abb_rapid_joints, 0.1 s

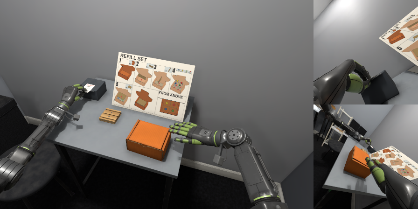R joints 71 53 -69 74 124 -61 -64, 564 -237 876, 11 27 -96, 32 90 30, 30, tips 56 104 74, 27 143 97, 4 154 101, -17 145 97, -40 123 85. L joints 42 28 -16 52 3 11 30, 756 386 880, 90 -1 -44, -44 0 -90, 0, tips 15 -41 124, 24 -53 125, 7 -53 126, -10 -40 61, -21 -40 54. Torso joints 326. Base. Camera 76 -218 1506, 73 19 -65, 28 -96 3
T_ROB_R: MoveAbsJ [71.3,53.2,-68.9,73.7,124.1,-61.3,-64.2], vmax, fine, tool0;
T_ROB_R: g_MoveTo 29.9;
T_ROB_R: Set_thumb [56.0,103.9,74.3];
T_ROB_R: Set_index [26.6,143.3,96.8];
T_ROB_R: Set_middle [4.4,154.3,101.4];
T_ROB_R: Set_ring [-17.4,145.3,97.1];
T_ROB_R: Set_little [-40.3,122.5,85.2];
T_ROB_L: MoveAbsJ [41.8,28.1,-16.4,51.8,2.7,11.5,29.9], vmax, fine, tool0;
T_ROB_L: g_MoveTo 0.0;
T_ROB_L: Set_thumb [15.3,-41.3,124.0];
T_ROB_L: Set_index [23.7,-53.4,124.9];
T_ROB_L: Set_middle [6.7,-53.4,125.8];
T_ROB_L: Set_ring [-9.8,-40.3,60.8];
T_ROB_L: Set_little [-20.7,-40.0,54.5];
Set_torso [325.5];
Set_base [0.0,0.0,0.0];

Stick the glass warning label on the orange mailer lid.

T_ROB_R: MoveAbsJ [71.3,53.3,-68.9,73.8,124.1,-61.3,-64.1], vmax, fine, tool0;
T_ROB_R: g_MoveTo 29.8;
T_ROB_R: Set_thumb [56.0,104.2,74.4];
T_ROB_R: Set_index [26.6,143.3,96.9];
T_ROB_R: Set_middle [4.4,154.9,100.9];
T_ROB_L: MoveAbsJ [41.5,28.8,-16.6,53.8,2.9,9.9,30.3], vmax, fine, tool0;
T_ROB_L: g_MoveTo 0.3;
T_ROB_L: Set_thumb [16.2,-51.3,120.2];
T_ROB_L: Set_index [22.8,-49.4,123.4];
T_ROB_L: Set_middle [5.8,-45.6,121.9];
T_ROB_L: Set_ring [-9.8,-40.3,58.3];
T_ROB_L: Set_little [-20.8,-39.8,52.9];
Set_base [0.0,-0.1,0.0];
